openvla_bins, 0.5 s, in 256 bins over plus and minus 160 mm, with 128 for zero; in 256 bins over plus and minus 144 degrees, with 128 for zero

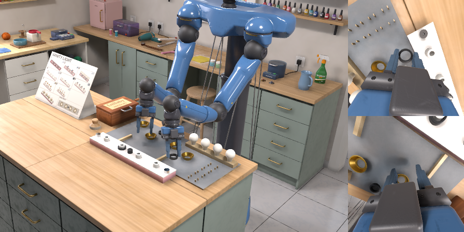R -144 72 2016, -7 99 15, -100 -7 0, 52. L -2 168 1809, 4 99 10, -98 6 -19, 38. Base. Camera 999, 4 -90 -43

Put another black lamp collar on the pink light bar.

180 116 189 125 139 133 141 74 134 106 128 128 128 85 128 128 128
